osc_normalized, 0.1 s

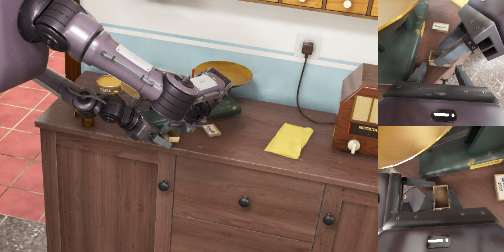R 483 -270 37, 14 63 -76, 85 -48 -24, 37. L 453 -256 20, 68 -38 -63, -49 -87 0, 73. Camera -918 -1198 1010, 74 46 -49, 55 -83 6

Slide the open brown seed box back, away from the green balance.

[0.014, -0.021, 0.003, -0.002, -0.008, -0.016, 0.36, -0.081, 0.024, 0.018, 0.000, 0.000, 0.000, -0.32]
